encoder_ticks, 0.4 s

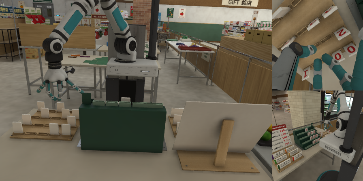R joints 38 28 109 1 44 -38, 461 -308 147, 0 1 -100, 100 0 0, 18, tips 0 -17 147, 113 -37 129, 10 13 147, -10 14 147, -113 -36 129. Torso joints 714. Base. Camera 1388 75 531, -94 1 -34, -1 100 4
2477,2363,3284,2055,2547,1614,18,0,-17,147,113,-37,129,10,13,147,-10,14,147,-113,-36,129,714,0,0,2048

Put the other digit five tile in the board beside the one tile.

2575,2455,3222,2045,2513,1518,18,0,-17,147,112,-36,129,10,13,147,-10,14,147,-113,-36,129,714,0,0,2048
